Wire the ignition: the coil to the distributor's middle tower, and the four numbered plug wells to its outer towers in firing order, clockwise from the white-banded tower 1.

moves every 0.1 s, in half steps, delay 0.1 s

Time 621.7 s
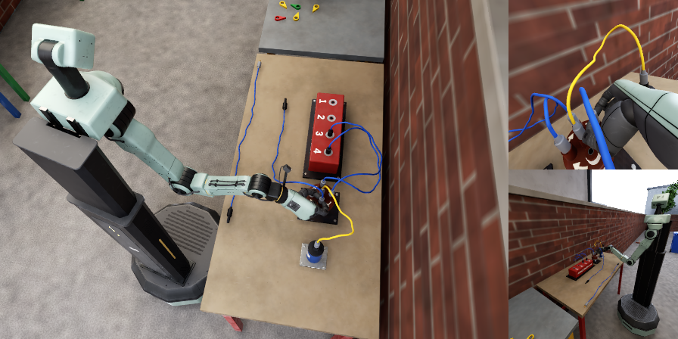C561 R543836402568561540550501414003t526541628i524573631m508554576r486552567e410837427

R502488500501498496500t500500499i500501500
R502474500501496490500t500500499i500501500
R500466500500496488500t500496499i500505499m500500501r500500501
R500468500500498488500t499494500i500506499m500499506r500498505
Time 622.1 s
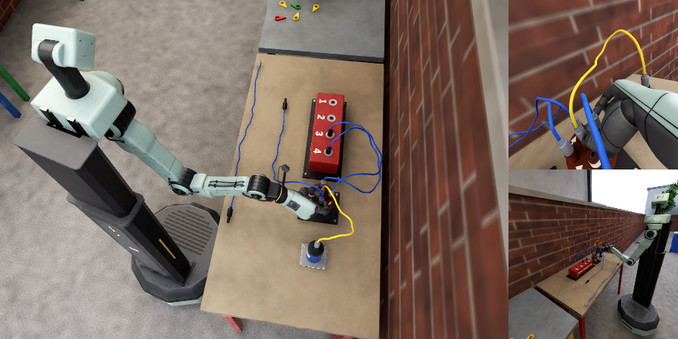C561 R543832402570558542552499415007t526539628i524575632m508554576r486552567e410837427

R500482500t498494501i500503499m500498509r500499506
R500494500t498498501m500498509r500499506
Rt498500501m500500507r500499506
Ri500499500m499501505r500498505
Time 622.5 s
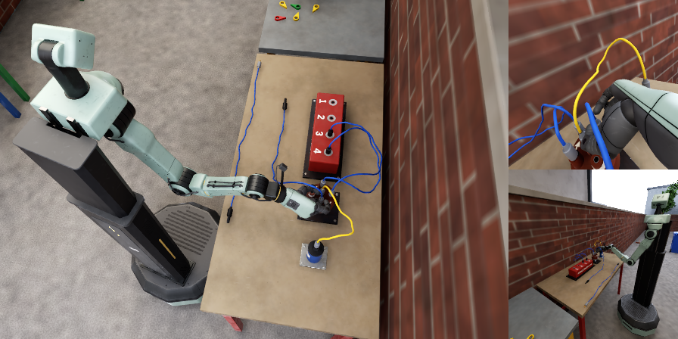C561 R543829402572555542552497415013t524534628i524579631m508552585r486551574e410837427

Rr500498505
Rt499501500i500498500m500500502
Rt499504500i500495500m500500501
hold
Rt500504500i500495500
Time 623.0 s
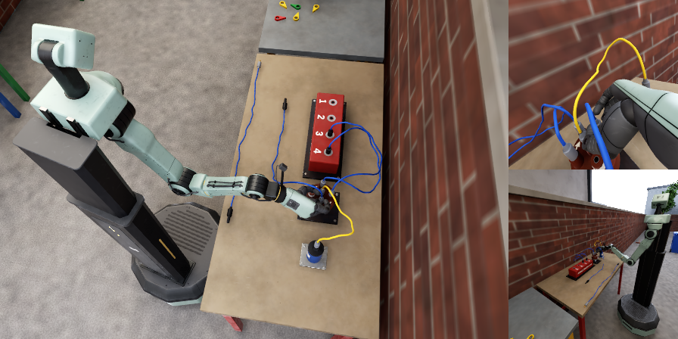C561 R543829402572555542552497415012t522534629i524578631m508552589r486548579e410837427

Ri500495500
Ri500495500
Rt500502500i501495500
Rt500502500i501495500
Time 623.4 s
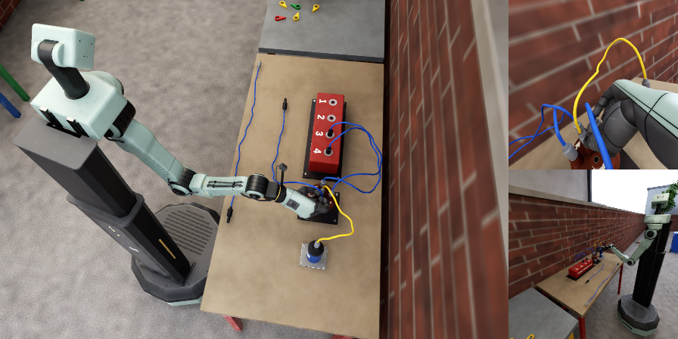C561 R543829402572555542552497415004t522539629i524571631m508552589r486548580e410837427

Rt500504500i501495500
Rt500504500i500495500
Rt500500499i500499499
Rt501513493i502487492m500500498r500500498
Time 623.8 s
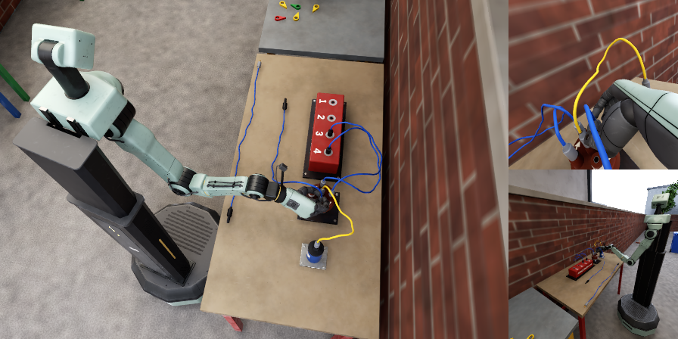C561 R543829402572555542552497415000t522541629i525566632m508552589r486548580e410837427

Rt503525485i505477483m500500496r500500496
Rt505533478i507470476
Rt505531479i507472477m500500496r500500496
Rm500500496r500500497
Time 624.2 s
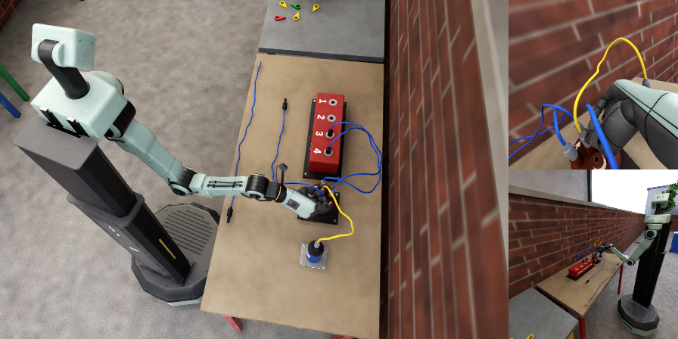C561 R543829402572555542552497415000t523544627i525564630m508553586r486548576e410837427

Rm500500496r500500497
Rm500500496r500501497
Ri507472478m500500496r500501497
hold
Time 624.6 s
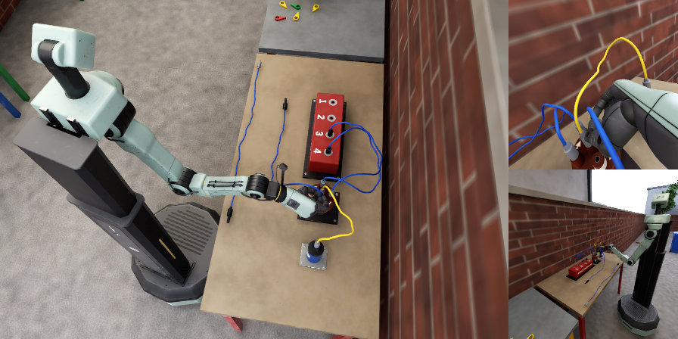C561 R544829402572555542552497415000t523545627i525564629m508553581r486549573e410837427

Rm500500497r500501497
hold
R502502498m500501498r500501498
R504506501
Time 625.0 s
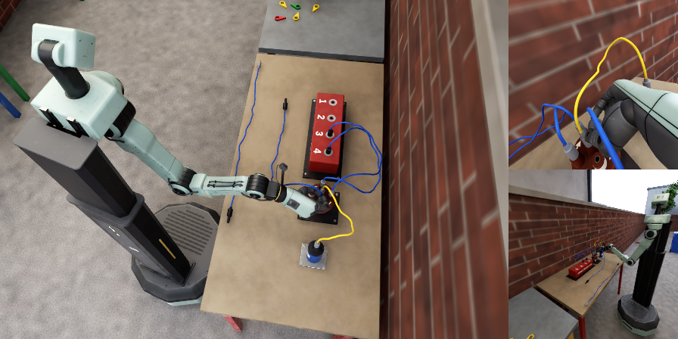C561 R544829402572555542552497415000t523545627i525564629m508553577r486550569e410837427

R504516501t505529480m500501499r500502499
R504526501
R502532502
R500536500
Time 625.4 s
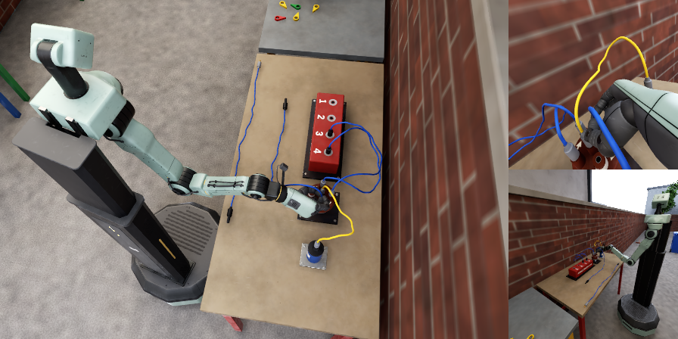C561 R544830403573554542552496415000t524546626i525563628m508554576r486552568e410837427

R500534498t503529482i506473481
Rt503528483i506473482
hold
hold
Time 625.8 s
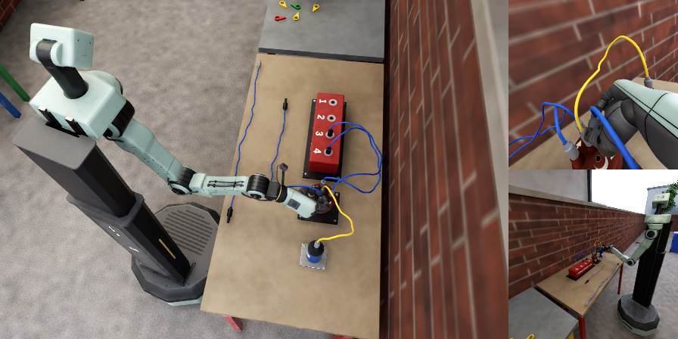C561 R544830403573554542552496415000t525546625i526563627m508554576r486552568e410837427

R500532498502498502500
R502534500
R504536501
R502536502
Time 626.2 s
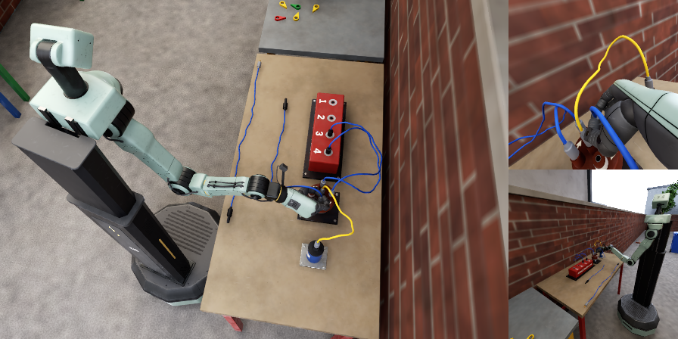C561 R545830403573554543553495415000t525546625i526563627m508554576r486552568e410837427

R498536502
R496536499
R495534495
R497534492
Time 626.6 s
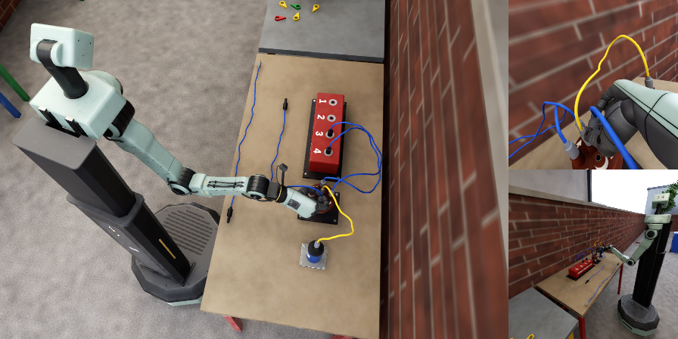C561 R544830403573554543553495415000t525546625i526563627m508554576r486552568e409837427

R503534493
R503536495
R500538498
R498538500
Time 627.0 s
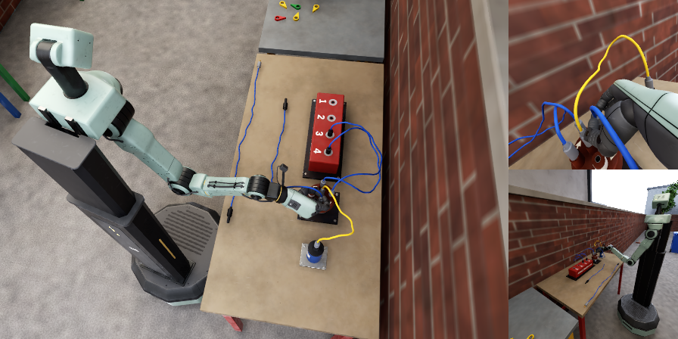C561 R545830403573554543553495415000t525546625i526563627m508554576r486552568e410837427

hold
hold
R504538499
R504538501
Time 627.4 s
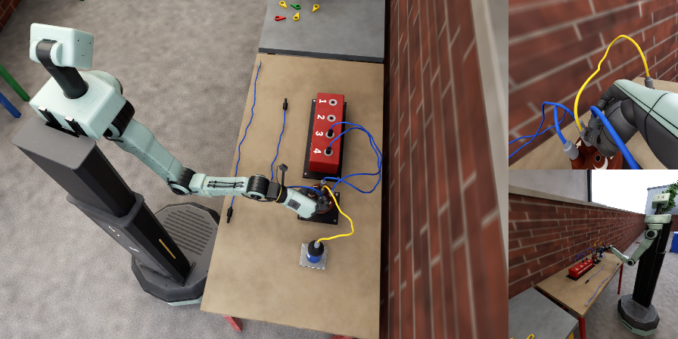C561 R545830403573554542553495415000t525546625i526563627m508554576r486552568e410837427

R501538504i506473483
R494536503
R493536497
R495536491
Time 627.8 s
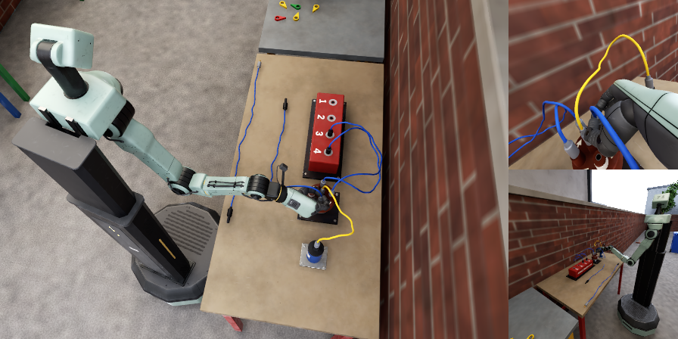C561 R545831403573554542553495415000t525546625i526563627m508554576r486552568e409837428

R499536490
R503536492i506473482
R501538496
R500540500
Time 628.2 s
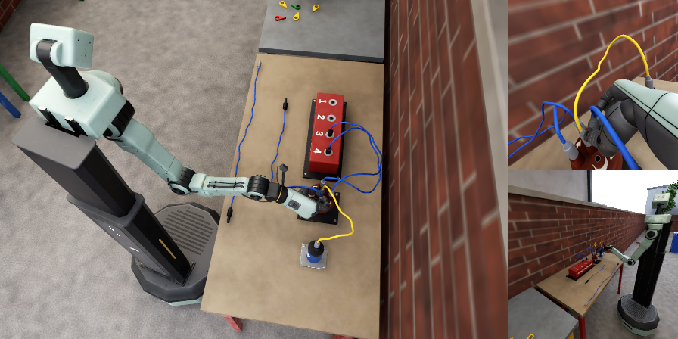C561 R545831403573554543553495415000t525546625i526563627m508554576r486552568e410837427

R498540500
hold
hold
R504538499
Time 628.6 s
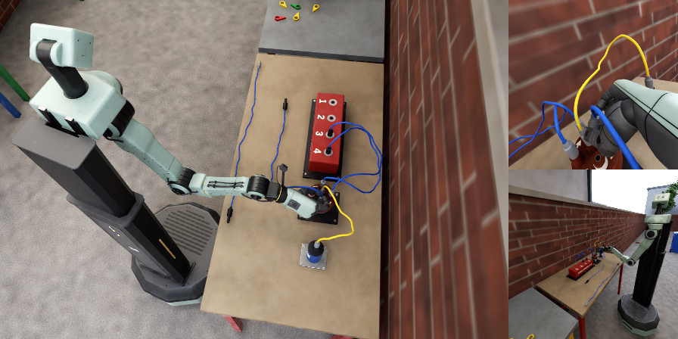C561 R545831403573554542553495415000t525546625i526563627m508554576r486552568e410837427

R507538503
R499536504
R490530501
R487530496
